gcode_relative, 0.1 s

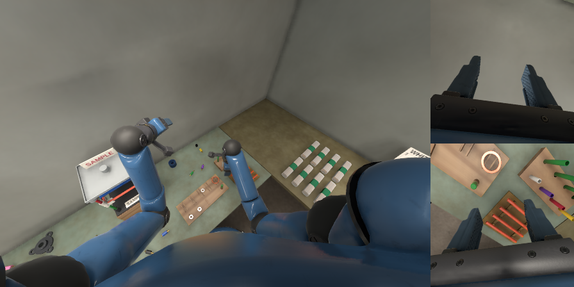R 445 -141 181, 9 2 -100, 98 -16 9, 64. L 528 125 475, 76 -15 -63, -21 86 -46, 64. Base. Camera 101 -12 902, 58 -11 -81, -19 -98 0

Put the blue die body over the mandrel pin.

T1 G91 G1 X-0.8 Y1.9 Z-2.5 A0.0 B0.2 C-0.2 S64.0
